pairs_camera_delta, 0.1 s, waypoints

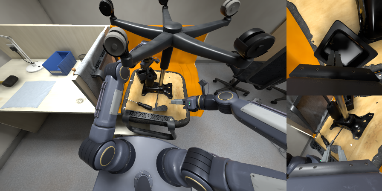R 178 34 536, -64 3 77, 76 -14 64, 23. L 35 -198 810, 6 53 85, -60 70 -39, 3. Base. Head 9 54. Camera 649, 0 -58 -81

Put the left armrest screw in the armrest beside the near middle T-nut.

R: position x=+0 y=+0 z=+0 rotation rx=+0.3 ry=+0.3 rz=-0.4 | L: position x=-1 y=+0 z=+3 rotation rx=+1.1 ry=-12.9 rz=-16.6 grip=+4 | base forward=+0 left=+0 turn_left=+0.0 | head pan=-0.1 tilt=+0.0
